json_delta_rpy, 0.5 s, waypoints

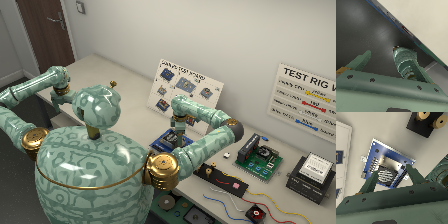R 477 -197 952, 0 1 -100, -96 -27 0, 78. L 396 339 1064, 0 0 -100, 0 -100 0, 110. Base. Camera -532 -437 1981, 73 22 -64, 27 -96 -2

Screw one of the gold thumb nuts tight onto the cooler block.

{"right": {"position": {"x": -34.4, "y": -68.4, "z": -0.8}, "rotation": {"roll": -0.3, "pitch": 0.0, "yaw": 63.2}, "grip": 0.49}, "left": {"position": {"x": -0.5, "y": 0.3, "z": 0.1}, "rotation": {"roll": 0.1, "pitch": -0.2, "yaw": 0.2}}, "base": {"forward": 0.1, "left": 0.0, "turn_left": 0.0}}
